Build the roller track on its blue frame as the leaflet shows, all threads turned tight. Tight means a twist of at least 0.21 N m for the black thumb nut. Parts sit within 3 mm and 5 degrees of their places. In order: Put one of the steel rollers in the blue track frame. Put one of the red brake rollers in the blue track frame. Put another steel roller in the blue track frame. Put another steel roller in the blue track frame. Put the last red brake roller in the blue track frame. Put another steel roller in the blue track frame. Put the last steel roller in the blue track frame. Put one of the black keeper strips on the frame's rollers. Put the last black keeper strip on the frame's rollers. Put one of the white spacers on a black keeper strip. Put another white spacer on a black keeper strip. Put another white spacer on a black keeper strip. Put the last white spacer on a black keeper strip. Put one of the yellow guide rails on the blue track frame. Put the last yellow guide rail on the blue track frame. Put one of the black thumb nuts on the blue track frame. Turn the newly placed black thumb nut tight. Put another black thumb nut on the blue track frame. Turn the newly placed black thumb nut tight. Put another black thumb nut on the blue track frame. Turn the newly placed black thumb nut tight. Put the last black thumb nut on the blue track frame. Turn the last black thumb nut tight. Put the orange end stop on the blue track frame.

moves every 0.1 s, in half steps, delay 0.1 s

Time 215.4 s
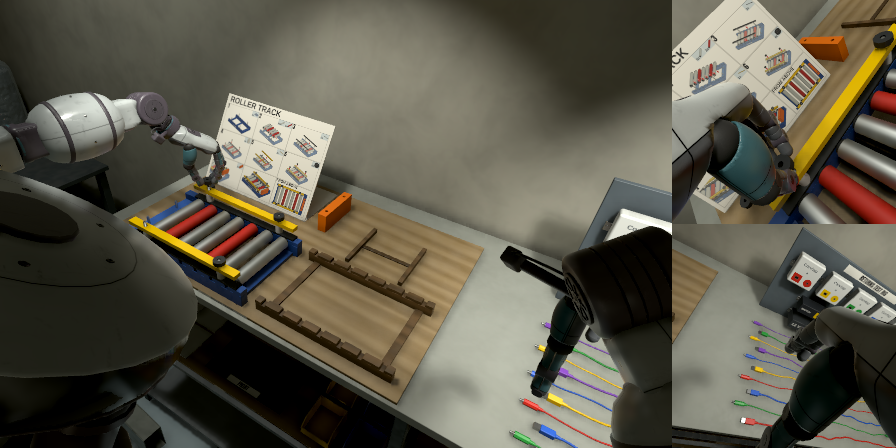C536 R584615344500600500571500570119t521486652i530630654m506630655e593618228 L415661520501600503413502451018t522459653i530421654m505421654e323605418

L501512502t500479493m502509496
L501510502500500500500
hold
hold
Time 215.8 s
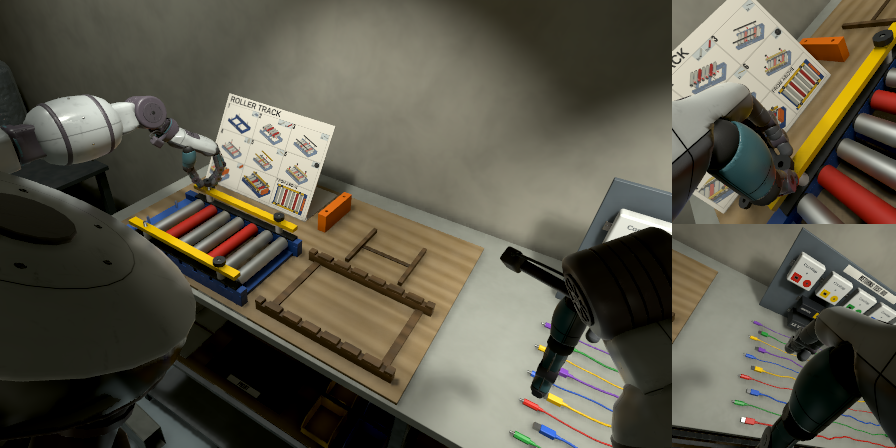C536 R584615343500600500571500570119t521486652i530630654m506630655e593618228 L415662520502600503413504451018t522460653i530421654m506421654e322604417

L501498502
L501488502
L501488502
L500494500
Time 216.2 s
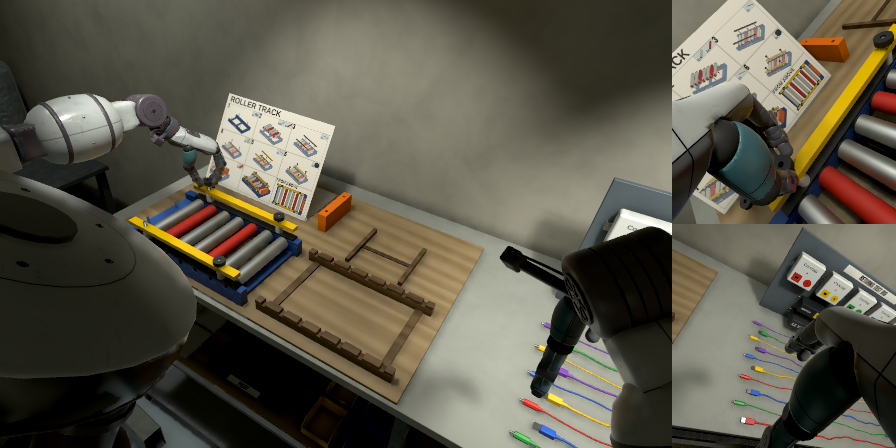C536 R584616344500600500571500570119t521486652i530630654m506630655e593618228 L415660520502600503413503451018t522460653i530421654m506421654e322604418

hold
hold
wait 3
L503500501
hold
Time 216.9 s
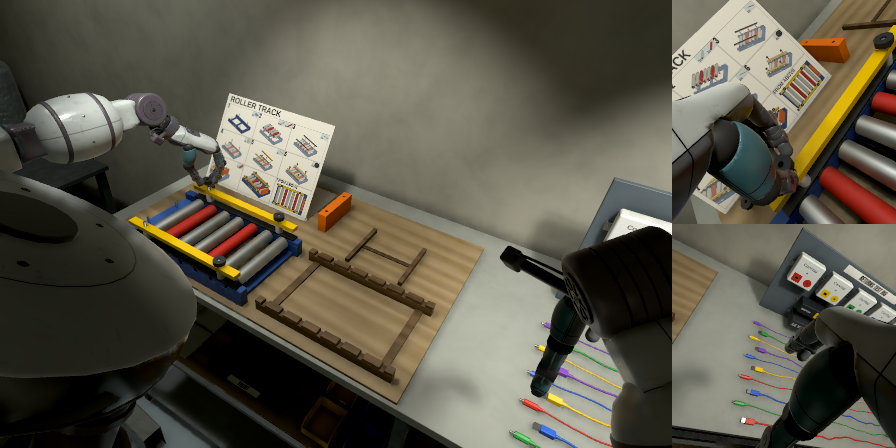C536 R584615344500600500571500570119t521486652i530630654m506630655e593618228 L415660520502600503413503451018t522460653i530421654m506421654e322604418

L503500501
hold
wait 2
L499502498
L499506498499502498500
